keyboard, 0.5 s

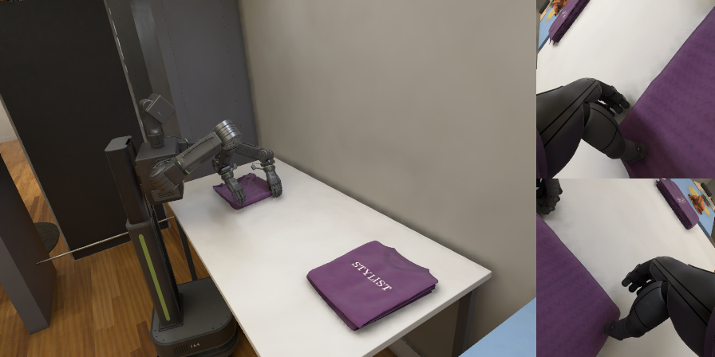R -242 750 1470, -8 99 8, 69 11 -72, 54, tips 13 6 104, 18 73 105, 3 73 106, -11 73 102, -23 73 92. L -74 788 1576, -4 99 11, -33 -12 94, 54, tips 12 -5 105, 18 -72 105, 4 -73 105, -11 -73 102, -23 -75 92. Base. Camera 804, -5 41 91, 99 12 0

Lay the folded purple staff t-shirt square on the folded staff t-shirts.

R> d2 f29 L> thumb 1 -1 0 index -1 -1 0
